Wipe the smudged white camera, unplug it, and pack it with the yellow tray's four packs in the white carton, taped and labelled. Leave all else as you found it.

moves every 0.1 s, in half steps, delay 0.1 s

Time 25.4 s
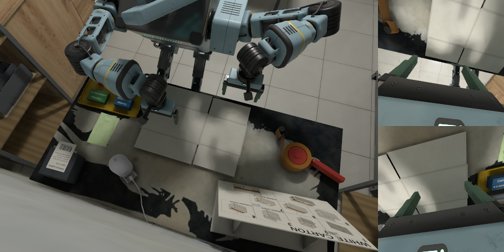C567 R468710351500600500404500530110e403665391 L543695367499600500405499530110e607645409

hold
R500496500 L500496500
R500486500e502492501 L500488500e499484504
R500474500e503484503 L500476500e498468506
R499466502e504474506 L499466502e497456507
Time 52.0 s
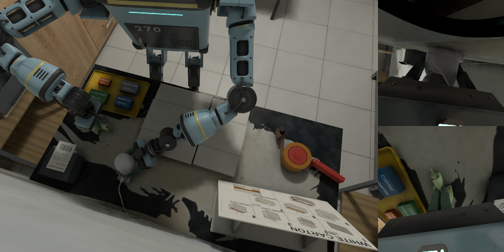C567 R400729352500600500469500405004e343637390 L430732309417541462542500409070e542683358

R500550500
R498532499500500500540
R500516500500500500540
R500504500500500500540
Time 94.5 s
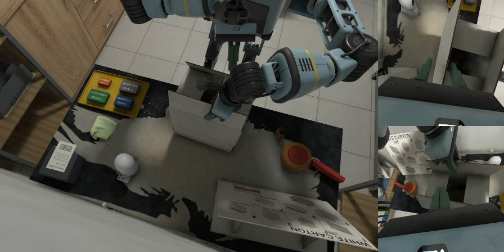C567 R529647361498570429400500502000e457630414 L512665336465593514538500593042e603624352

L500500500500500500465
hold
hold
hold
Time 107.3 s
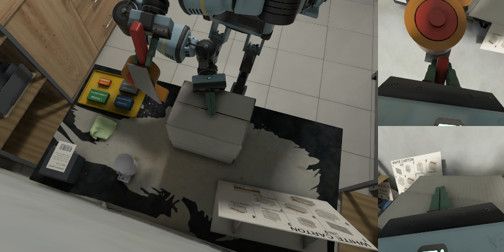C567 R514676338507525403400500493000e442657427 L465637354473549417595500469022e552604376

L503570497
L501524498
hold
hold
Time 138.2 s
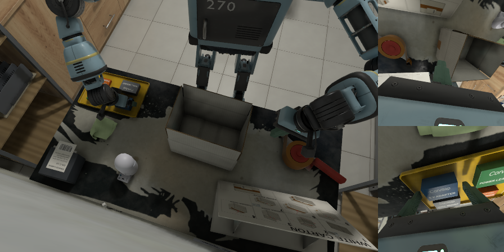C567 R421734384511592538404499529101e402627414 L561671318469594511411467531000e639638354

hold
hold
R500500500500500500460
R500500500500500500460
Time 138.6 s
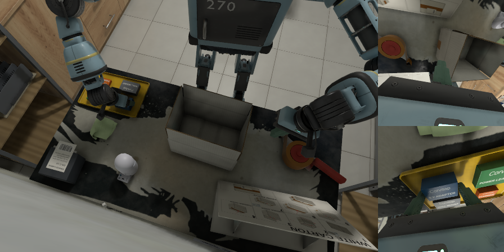C567 R421734384511592538404499529074e402627414 L561671318469594511411467531000e639638354

R502500501500500500490
R502500501500500500490
R500500500500500500490
hold
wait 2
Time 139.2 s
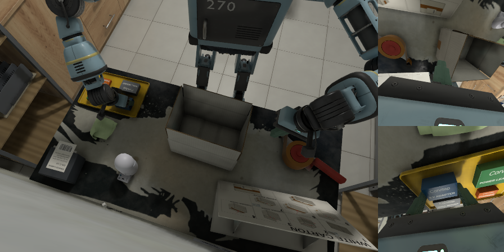C567 R421734384511592538404499529072e402627414 L561671318469594511411467531000e639638354

hold
R503460497500498500500e488488525
R509418493500492500500
R525402480500476500500
R546402466501458498500
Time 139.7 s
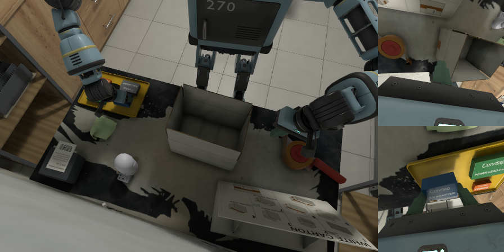C567 R424719382508592538402500521072e399622419 L560671318469594511411467531000e639638354

R558404456503446499500
R560406453502442501500e521460446
R560406453500444500500e527456444
R561406453501444498500e531458443
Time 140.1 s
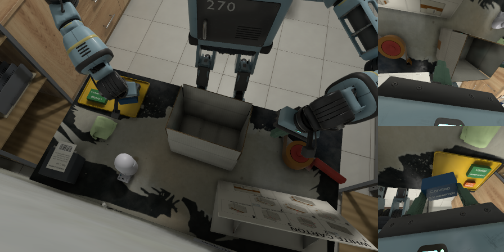C567 R437698372491592538402499479072e403613409 L561671318469594511411467531000e639638354

R561408453503442499500e536458441
R562410452502442501500e541456441
R567412449500444500500e550448440
R576422450500446500500e558446439
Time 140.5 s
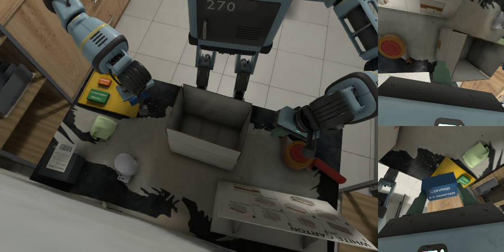C567 R451678361476592531421500438072e413603396 L561671318469594511411467531000e639639354

R588440451500450500500e571458434
R601460452500454500500e581474431
R610480455501458498500e587486431
R613496459501462498500e595498434
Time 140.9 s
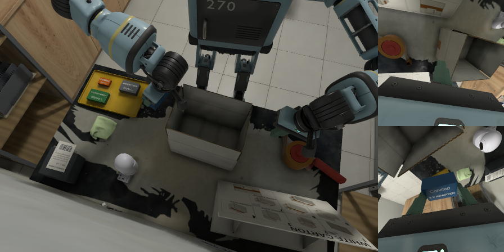C567 R474668351466592520449500414072e430596381 L561671318469594511411467531000e639638354

R607516463500468500500e594512442
R593536466498472499500e586522452
R557568480498482499500e556540466
R520594493
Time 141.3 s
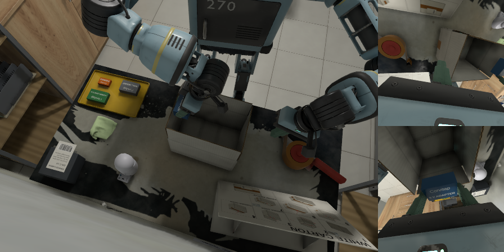C567 R493676344462592513467500405072e449601370 L561671318469594511411467531000e639638354

R501604498
R497606501501500498500
R499604502
R500604500
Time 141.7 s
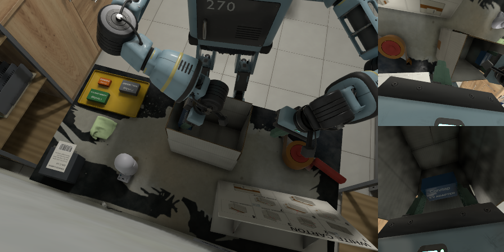C567 R494699344463592513467501405072e452616368 L560671318469594511411467531000e639638354

R500604500
R500602500
R500596500
R500586500
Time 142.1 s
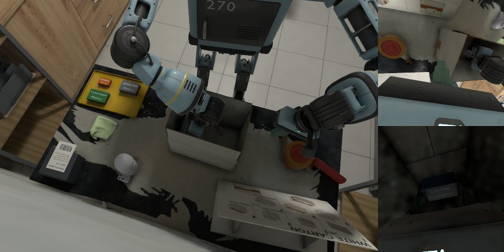C567 R494722344463592514467501406072e456631368 L561671318469594511411467531000e639638354

R500566500e520538504
R499544502498500499521e516522502
R500522500
hold
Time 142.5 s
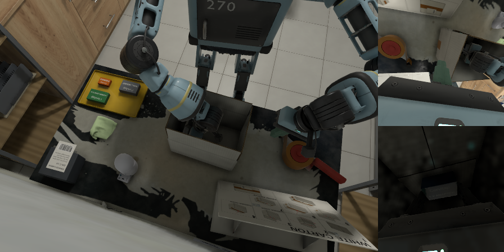C567 R493733344463592513467500406091e460637369 L561671318469594511411467531000e639638354

hold
hold
hold
R500458500
R500414500
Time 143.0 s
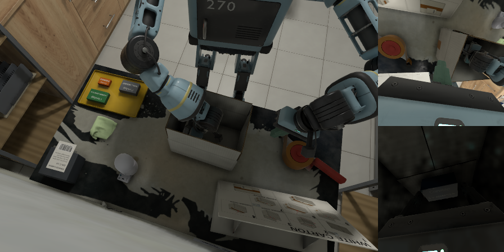C567 R493732344463592513467500406093e458636369 L561671318469594511411467531000e639638354

R501388498
R499380502e472422495
R500374500e475418497
R500374500e480422503
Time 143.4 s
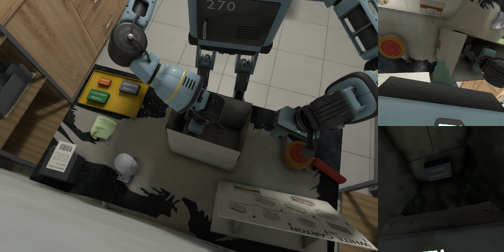C567 R494710344463592512467500406093e453623368 L560671318469594511411467531000e639638354

R500374500e482426508
R496374500e480428512
R476394512e467438519
R450414523502500501488
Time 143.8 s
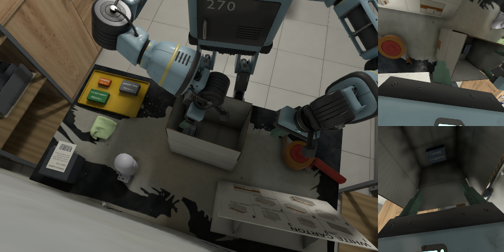C567 R493679345463592512467500405093e446603371 L561671318469594511411467531000e639638354

R419454537500504500500
R397498549500512500500
R397530560499526497500
R406546564496538494500e407520571
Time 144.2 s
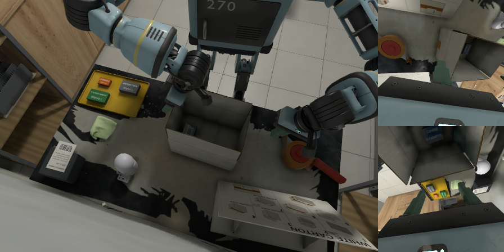C567 R477672352464592513464499407081e431600379 L561671318469594511411467531000e639638354

R411552566496546494500e414522580
R413552569495548496500
R413554569495548496500
R414560569498548495500
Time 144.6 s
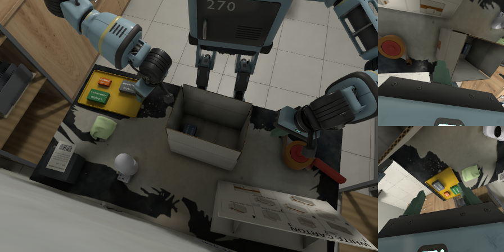C567 R456682366474594520435498424081e411605397 L561670318469594511411467531000e639638354

R413554567499548497500
R413552567501548498500
R413554567501550498500
R413554567503550499500
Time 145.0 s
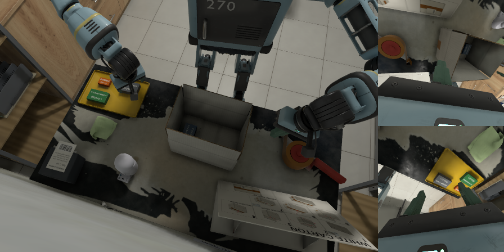C567 R436695381486595527412500453081e398613421 L561671318469594511411467531000e639638354

R413554567504548500500
R414554565504548500500
R413554567506548500500
R413554567508548501500
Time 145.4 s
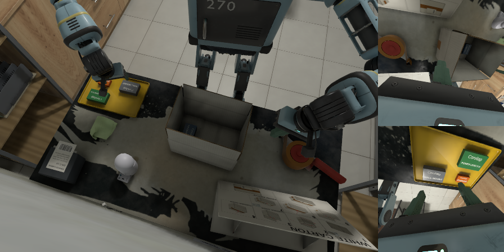C567 R417708396498595533401502490081e394618441 L561671318469594511411467531000e639638354

R412554564509548504500
R418550560507544503500
R451530537504526501500
R485508511502508501500
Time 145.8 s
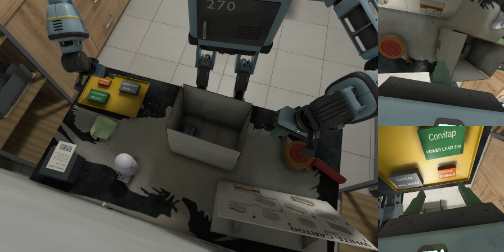C567 R397719410510592537403500526081e394620449 L561671318469594511411467531000e639638354

hold
R501498498
R500504500
R497528503
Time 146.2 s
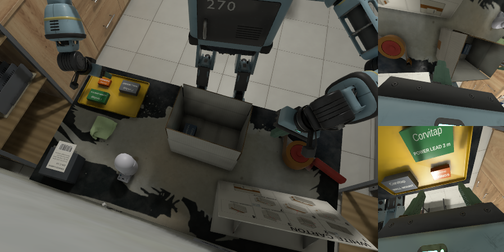C567 R395721412511592538404500529081e394620450 L561671318469594511411467531000e639638354

R496552505500502500500
R494558504
R497554503e503526475
R497544501
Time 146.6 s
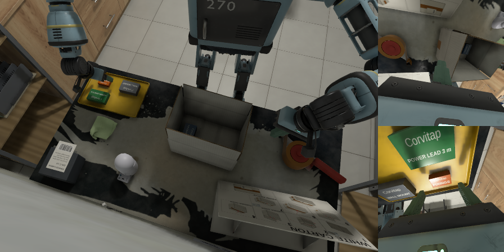C567 R394731413512592538405500530081e395624443 L560671318469594511411467531000e639638354

R499532504
R501514498
R500504500
hold
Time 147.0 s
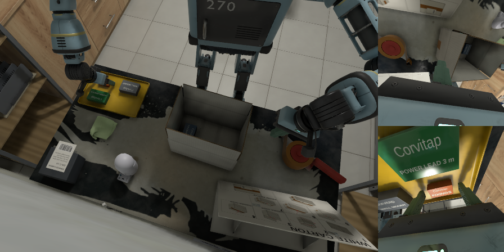C567 R394737413512592537405500530081e395627441 L561671318469594511411467531000e639638354

R500500500500500500460
R500500500500500500460
R500500500500500500460
R500500500500500500460
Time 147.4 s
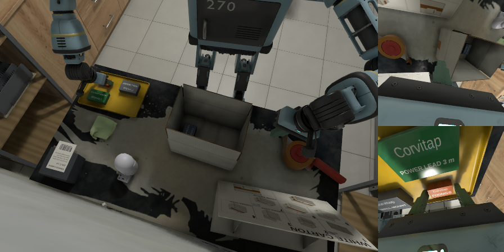C567 R394737413512592537405500530054e395627441 L561671318469594511411467531000e639638354

R500500500500500500490
R500500500500500500490
R500500500500500500490
R500500500500500500490
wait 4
R503458497500498500500
R513418490500494500500
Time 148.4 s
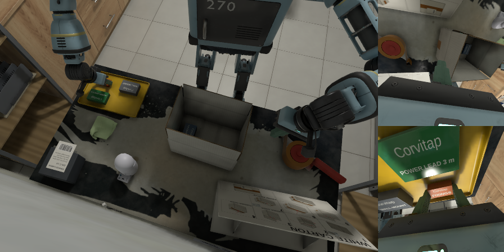C567 R394736413512592538405500530053e395627441 L560671318469594511411467531000e639638354

R538412470500482500500
R565422450500468500500
R579426437502460501500
R580430433503458499500
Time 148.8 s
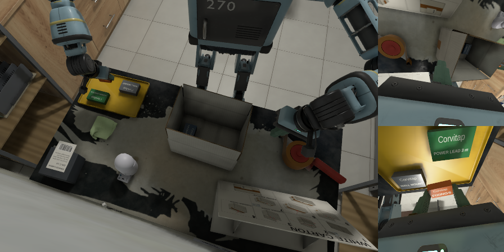C567 R407715403503592538400499509053e394621445 L561671318469594511411467531000e639638354

R580432433501458498500e503488437
R581432435500460500500e506488429
R582430434500458500500e512488421
R580432433503458499500e519488415
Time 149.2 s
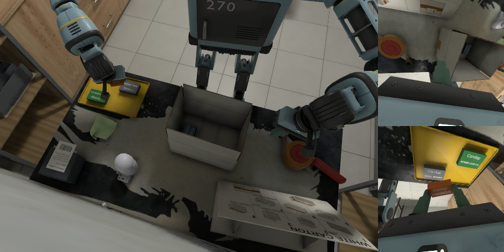C567 R425700389491592538403499477053e396619430 L561671318469594511411467531000e639639354

R581432431501460498500e525484409
R580436435500460500500
R580434435500458500500
R581432431500458500500
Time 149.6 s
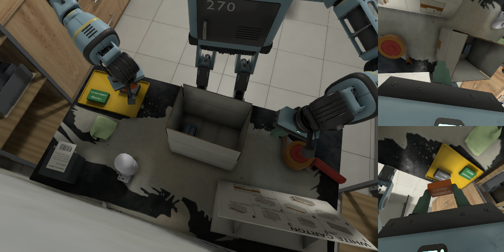C567 R443685374479592533415499447053e403615409 L560671318469594511411467531000e639639354

R587438433500460500500
R592446435500460500500e569470407
R600462438500460500500e579472409
R608476444500462500500e592464414
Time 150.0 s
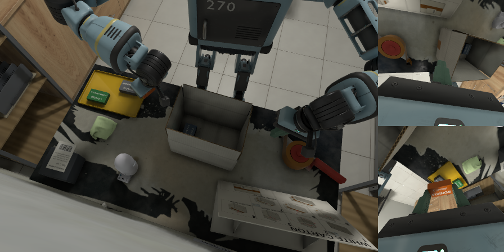C567 R461673361471592526433499426053e413610394 L560671318469594511411467531000e639638354

R614488451501462498500e601470419
R613498454500464500500e601486430
R603524463500470500500e595512441
R586548467498474499500e582528457
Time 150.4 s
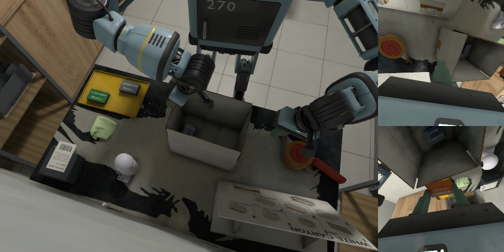C567 R489673350464592517458500409053e441606373 L561671318469594511411467531000e639638354

R549578481499484497500e551544475
R516598493
R497610501
R496608500
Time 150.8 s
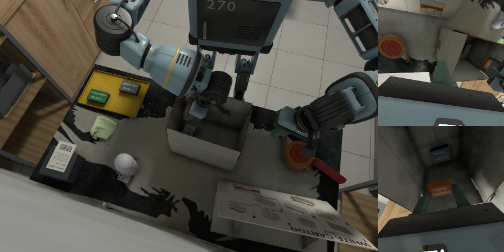C567 R495693347463592514465500406053e449617369 L560671318469594511411467531000e639638354

R500606500
R500606500
R499600502
R499590502
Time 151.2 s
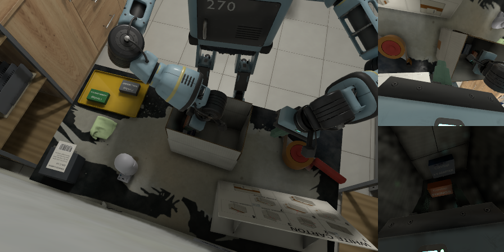C567 R495714347463592514465500407053e452629369 L561671318469594511411467531000e639638354

R500568500
R500546500498498499520
R500522500
R500508500500500500500
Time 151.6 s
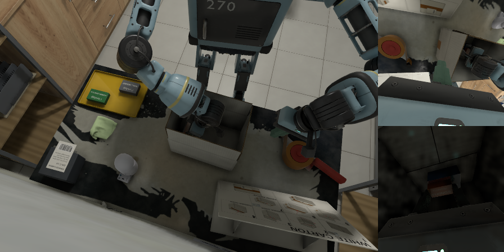C567 R495727347463592513465500406053e456638370 L561671318469594511411467531000e639638354

hold
hold
hold
hold
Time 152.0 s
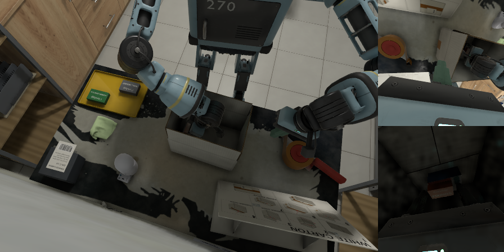C567 R495728347463592514465500406073e456639370 L560671318469594511411467531000e639638354

hold
hold
hold
R500458500
R498416499
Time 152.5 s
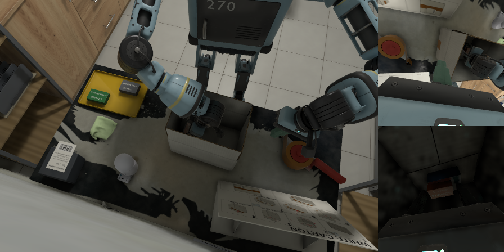C567 R495728347463592514465500406073e456639371 L561671318469594511411467531000e639638354

R498392495e475434492
R498384495e477428493
R498376493e480428496
R498376493e483430500
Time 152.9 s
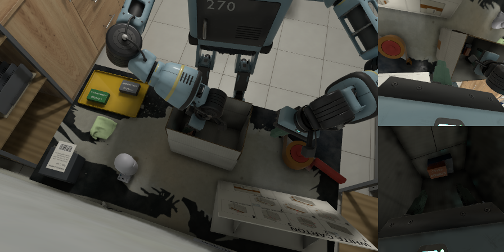C567 R495702346463592513465499406073e449622369 L561671318469594511411467531000e639638354

R498376493e486430503
R491382496e483436506
R459410512e457444522
R424446528500502500537e433442538
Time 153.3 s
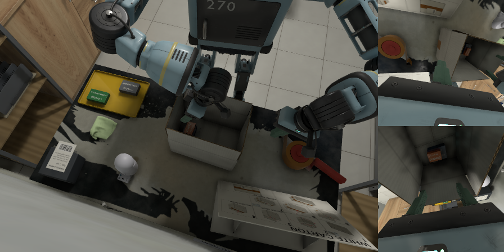C567 R493676345464592513465499406073e443608371 L561671318469594511411467531000e639638354

R405484544494512500500e414460554
R403520556488522497500e403494565
R412546564478536496500
R426562567470548495500
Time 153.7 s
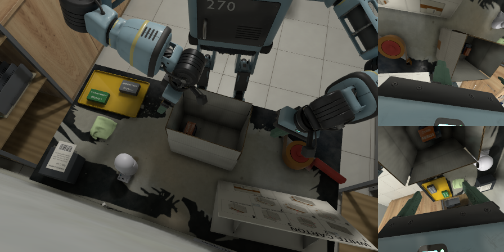C567 R475674354465593511457495410109e427603381 L560671318469594511411467531000e639638354

R432568570469554492500
R432568570468556489500
R432568570468558487500
R432568570471558486500
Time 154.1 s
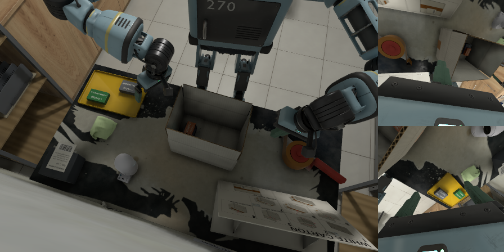C567 R458688369474597500425480437110e407611402 L561671318469594511411467531000e639638354

R432568568474556485500
R432568568474556483500
R432568570475558482500
R433568570476558480500
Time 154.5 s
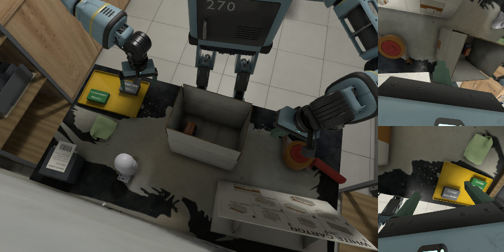C567 R443704384483598489404481480110e395620433 L561671318469594511411467531000e639638354

R432566568476556480500
R434562562478552480500
R459536540485532488500
R488510515495510496500
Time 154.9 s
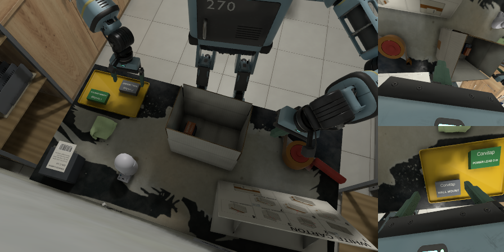C567 R428718399491597477403497524110e395619461 L561671318469594511411467531000e639638354

hold
R501500498
hold
hold
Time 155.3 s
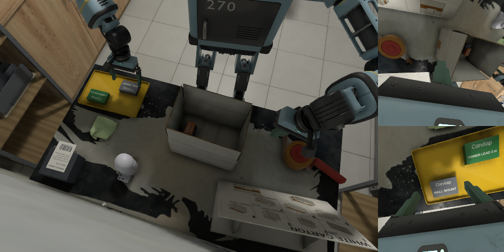C567 R426720401492597475404500529110e396618464 L561671318469594511411467531000e639638354

R497528503
R496554505
R495560507
R495554507
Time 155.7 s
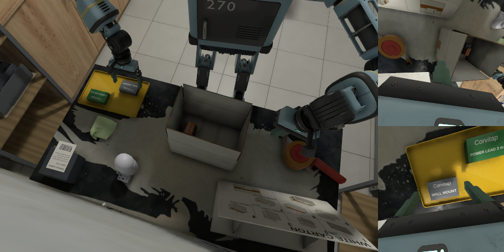C567 R425729402492597475404500529110e395621457 L561671318469594511411467531000e639638354

R499542504500502500500
R499530502
R500516500
hold
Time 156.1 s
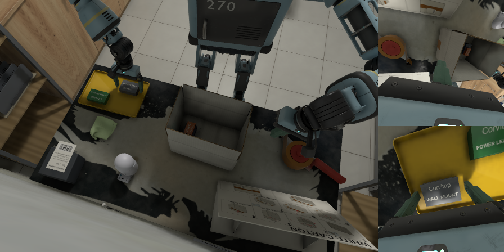C567 R425736402492597475404500529110e394624451 L561671318469594511411467531000e639638354

hold
R500500500500500500460
R500500500500500500460
R500500500500500500460
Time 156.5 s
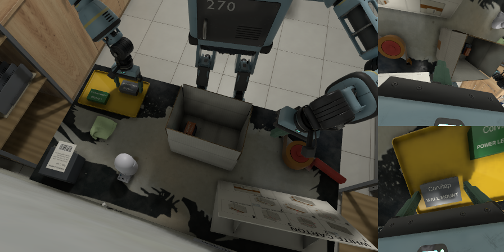C567 R425736402492597475404500529098e394624451 L561671318469594511411467531000e639638354

R500500500500500500460
R500500500500500500490
R500500500500500500490
R500500500500500500490
R500500500500500500490
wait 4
R503458497500498500500
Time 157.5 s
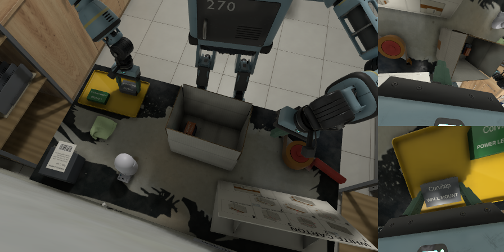C567 R425736402492597475404500529082e394624451 L561671318469594511411467531000e639638354

R509416488500492500500
R527404464501476498500
R544408438501458498500
R552412424500450500500
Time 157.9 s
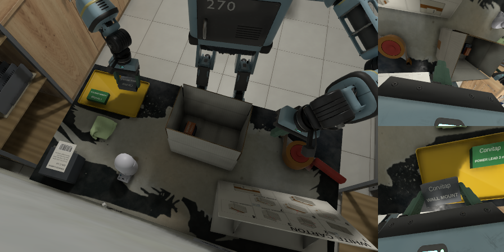C567 R430716395497597474401500512082e395619459 L561671319469594511411467531000e639638354

R557414421500448500500
R556416423500448500500
R557414421500448500500
R557416421500448500500
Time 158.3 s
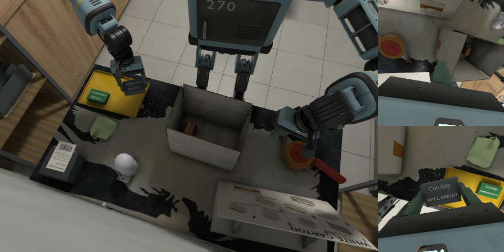C567 R443697377507597475404499472082e394619448 L561671318469594511411467531000e639638354

R556416423501446498500
R556418423501448498500
R560420425500450500500
R574430428500452500500
